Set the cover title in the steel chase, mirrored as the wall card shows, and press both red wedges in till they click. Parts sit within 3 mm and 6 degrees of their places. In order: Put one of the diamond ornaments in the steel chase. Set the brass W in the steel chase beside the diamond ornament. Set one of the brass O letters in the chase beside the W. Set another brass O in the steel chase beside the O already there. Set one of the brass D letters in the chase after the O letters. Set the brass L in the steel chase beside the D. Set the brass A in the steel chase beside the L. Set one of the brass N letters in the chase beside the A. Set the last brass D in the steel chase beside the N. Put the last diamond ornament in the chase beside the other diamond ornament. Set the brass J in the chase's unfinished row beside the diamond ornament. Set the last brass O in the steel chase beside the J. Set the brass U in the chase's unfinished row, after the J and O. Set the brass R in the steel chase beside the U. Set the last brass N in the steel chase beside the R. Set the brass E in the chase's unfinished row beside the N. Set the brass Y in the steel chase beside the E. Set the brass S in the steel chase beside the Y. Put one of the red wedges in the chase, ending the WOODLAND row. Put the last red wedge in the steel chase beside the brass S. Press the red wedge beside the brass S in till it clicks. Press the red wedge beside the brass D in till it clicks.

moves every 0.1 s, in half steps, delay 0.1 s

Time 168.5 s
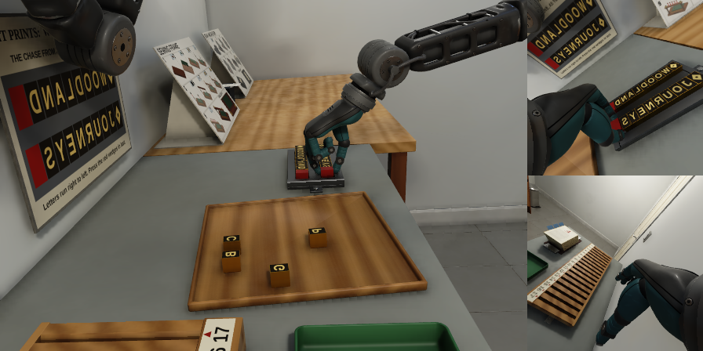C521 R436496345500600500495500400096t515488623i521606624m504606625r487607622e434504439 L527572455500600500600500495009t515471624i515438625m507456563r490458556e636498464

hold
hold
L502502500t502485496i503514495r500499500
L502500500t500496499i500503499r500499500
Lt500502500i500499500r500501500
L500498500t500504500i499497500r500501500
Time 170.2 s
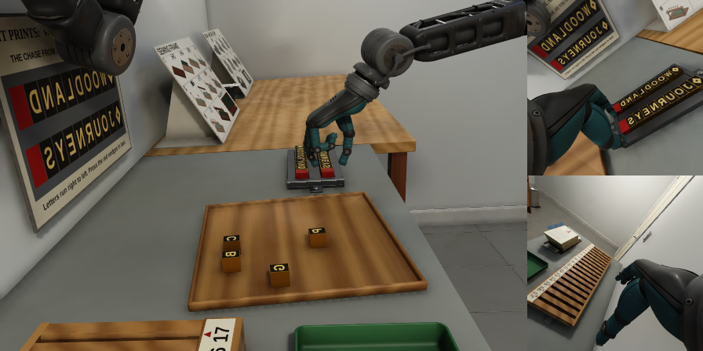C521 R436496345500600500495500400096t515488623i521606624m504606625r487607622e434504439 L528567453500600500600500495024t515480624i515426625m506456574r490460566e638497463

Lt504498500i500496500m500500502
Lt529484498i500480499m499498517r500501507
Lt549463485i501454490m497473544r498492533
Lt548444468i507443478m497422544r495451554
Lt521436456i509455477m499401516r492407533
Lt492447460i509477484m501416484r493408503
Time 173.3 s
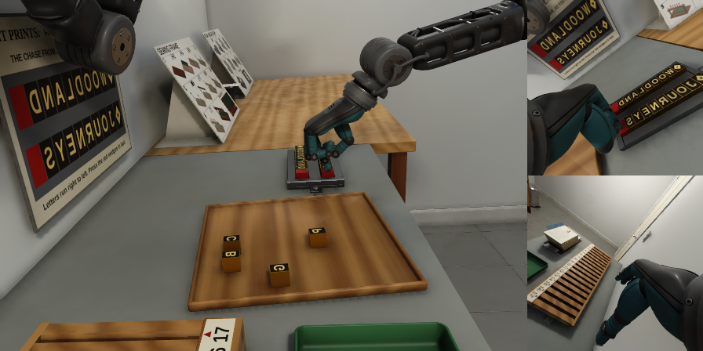C521 R436496345500600500495500400096t515488623i521606624m504606625r487607622e434504440 L526571453498600500600502496000t521456580i518458622m506456574r490460566e637498462

Li498490504
Li498489504
L517526498i498488504
L508510500
L496492499i498488504
L484484500i498490503
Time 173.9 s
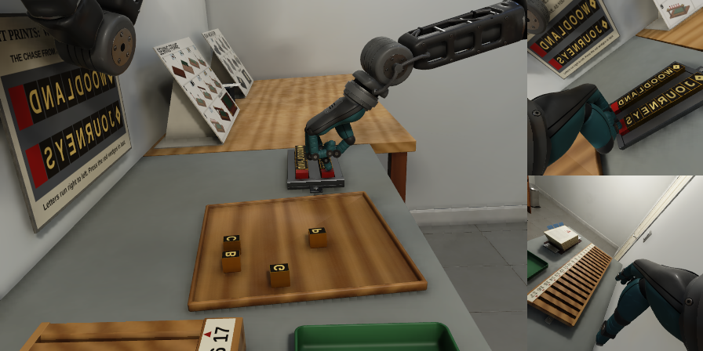C521 R436496345500600500495500400096t515488623i521606624m504606625r487607622e434505439 L528570454500600500600500495000t521456580i518455624m506456574r490460566e637498462

L471482500500500500500i499492502
L462490504i500502499
L452498503i501505499
L454504504i501503499
L469504503
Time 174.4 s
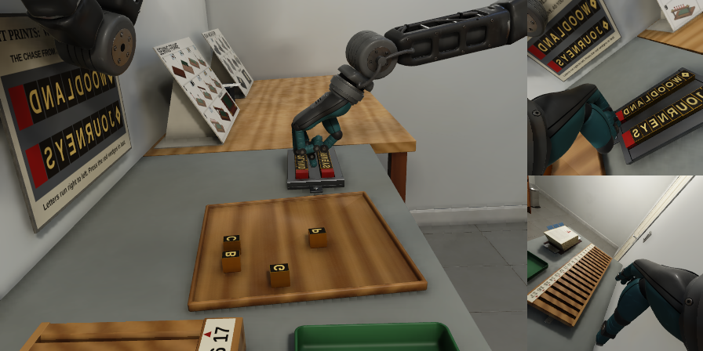C521 R436496345500600500495500400096t515488623i521606624m504606625r487607622e434504439 L519568454500600500600500495000t521456580i517452625m506456574r490460566e629503463

L484502500
Li500501500
hold
Li500501500
hold
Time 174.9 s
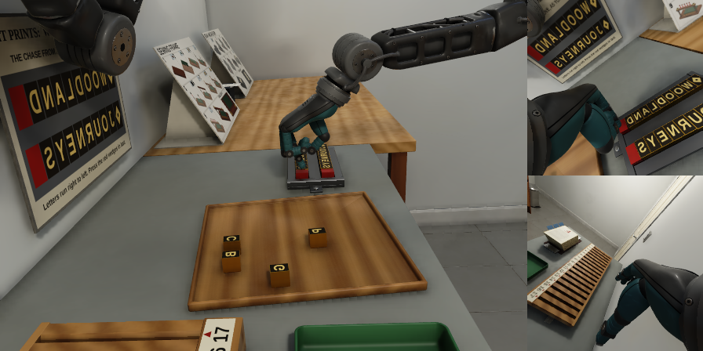C521 R436496345500600500495500400096t515488623i521606624m504606625r487607622e434504439 L516568454500600500600500495000t521456580i518452625m506456574r490460566e627504464

L500502500
L500506500
L502512500
L502514500
L502516498
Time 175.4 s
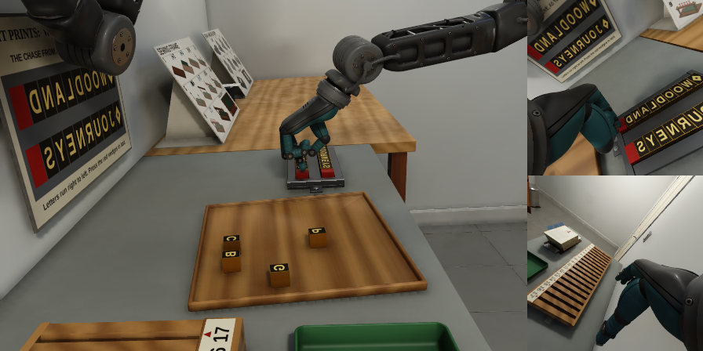C521 R436496345500600500495500400096t515488623i521606624m504606625r487607622e434504439 L516570454500600500600500495000t521456580i518453624m506456574r490460566e627504463

L504518499
L507524497i499498501
L509532498i499496501
L511534498
Li499496501
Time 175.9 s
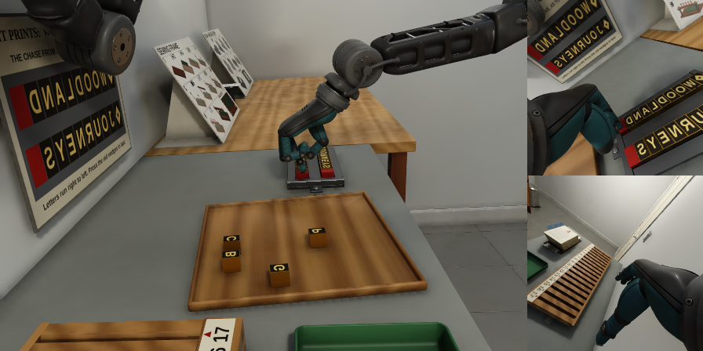C521 R436496345500600500495500400096t515488623i521606624m504606625r487607622e434504440 L514571454498600501600502496000t521457580i518458622m506456574r490460566e627505463

Li499494502
L515530497i498493503
Li498492503
L515528497
L508514500i498490503
L502496500i498489504
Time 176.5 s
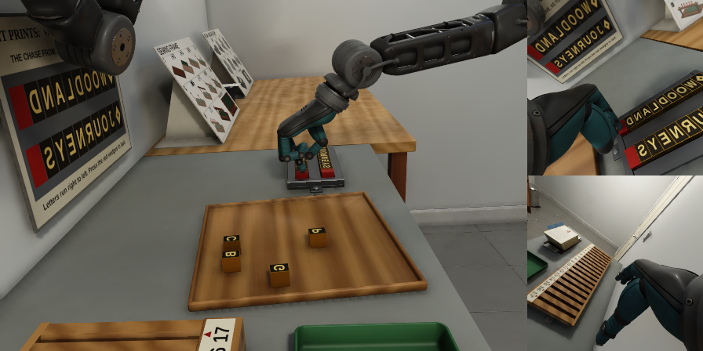C521 R436496345500600500495500400096t515488623i521606624m504606625r487607622e434504440 L514571454499600501600501495000t521456580i518457623m506456574r490460566e626505463

L498480500i498489503
L496462499i498490503
L504444501i500499500
L510432500i500502499
L516428500i501504499
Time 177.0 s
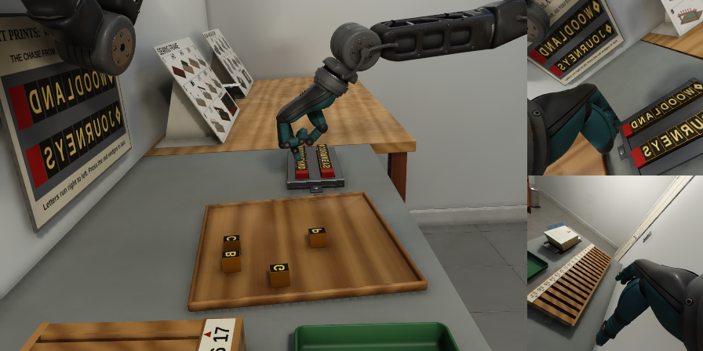C521 R436496345500600500495500400096t515488623i521606624m504606625r487607622e434504439 L515560454500600500600500495000t521456580i517450625m506456574r490460566e628504464

L521434499i501503499
L521448499i500501500
L515464499i500501500
L506480499
hold
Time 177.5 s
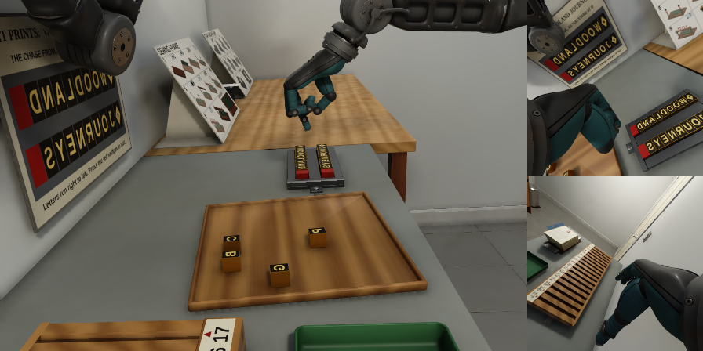C521 R436496345500600500495500400096t515488623i521606624m504606625r487607622e434504439 L519548454500600500600500495000t521456580i517452625m506456574r490460566e632501463

L500500500
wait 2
Lt500500502i500497501m500500501
Lt499502518i499483504m500499512r500501505
Lt497519538i500462504m499490532r499499525
Lt495542541i502452500m498462547r498473550
Lt495553526i504464498m498441538r498445550
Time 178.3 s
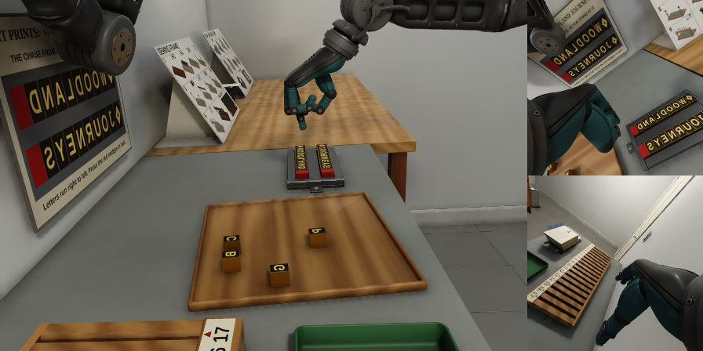C521 R436496345500600500495500400096t515488623i521606624m504606625r487607622e434504439 L519548454500600500600500495008t519463607i517427629m505453596r489462582e632501463

Lt497539508i504476495m499455519r498436529
Lt499519498m500473502r500462507
Lt500507498m500488499r500482498
Lm500492500r500492499
hold
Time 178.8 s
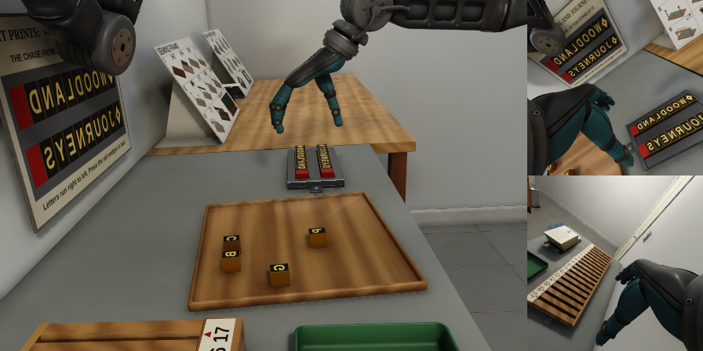C521 R436496345500600500495500400096t515488623i521606624m504606625r487607622e434504439 L519548454500600500600500495096t515511623i521394624m504396625r488398622e632501463

hold
hold
hold
hold
hold
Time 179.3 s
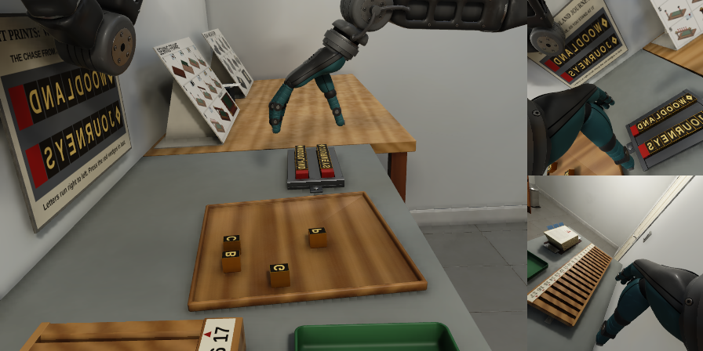C521 R436496345500600500495500400096t515488623i521606624m504606625r487607622e434504439 L519548454500600500600500495096t515512623i521394624m504393625r488393622e632501463

hold
hold
hold
hold
hold
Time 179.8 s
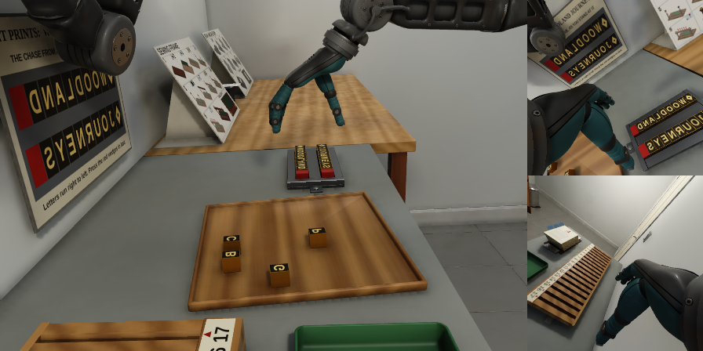C521 R436496345500600500495500400096t515488623i521606624m504606625r487607622e434504439 L519548454500600500600500495096t515512623i521394624m504393625r488393622e632501463

done
